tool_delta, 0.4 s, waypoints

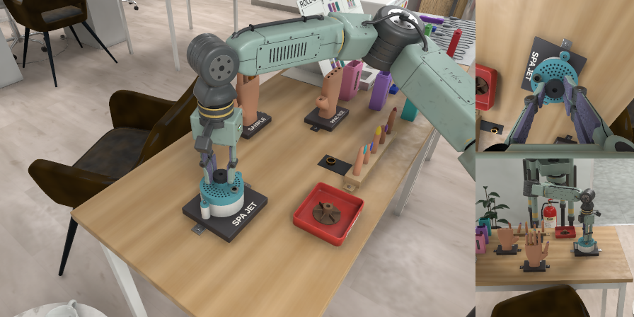R -47 476 532, 0 100 0, -96 -1 29, 31. Base. Camera 579, -2 64 77, 100 3 0

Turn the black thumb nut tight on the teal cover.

R500500500500500499469 B500500500
